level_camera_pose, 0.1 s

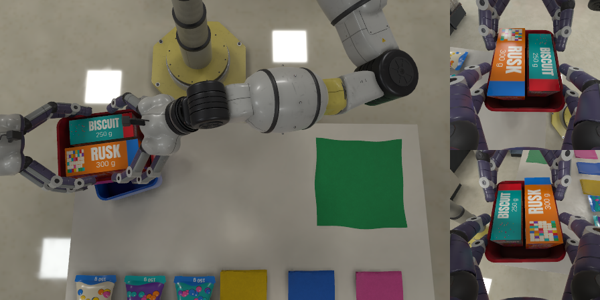R -403 896 171, 73 67 9, 13 0 -99, 169, tips 29 -97 235, 29 97 234, -29 104 233, -29 -104 233. L -283 896 186, -73 68 -9, -13 0 99, 169, tips 29 97 235, 29 -97 234, -29 -104 233, -29 104 233. Camera 1129, 0 98 18, 100 0 0
R399724293573567509513500401169t500500500i500500500m500500500r500500500 L429724297427568491487500599169t500500500i500500500m500500500r500500500

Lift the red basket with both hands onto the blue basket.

R399724293573568510513500401169t500499499m500440502r500560502 L429724297427568491487500599168m500559502r500440502
